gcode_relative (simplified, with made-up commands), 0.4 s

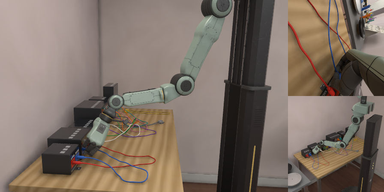R 695 58 31, 49 -38 -78, 25 92 -29, 0, tips 23 45 127, 25 63 129, 8 54 76, -14 52 68. Base. Camera 646 1164 525, -18 -96 -20, -98 18 1

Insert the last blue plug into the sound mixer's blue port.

G91 G1 X-8.2 Y2.3 Z0.3
